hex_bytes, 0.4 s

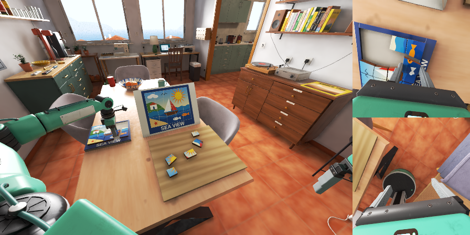R 414 327 131, 0 100 0, 91 0 -42, 110. L -378 525 582, 0 100 0, 36 0 -93, 45. Base. Camera 580, 0 58 81, 100 0 0

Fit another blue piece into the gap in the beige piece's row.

8008008008008008000008118057FE800800800B49800800800
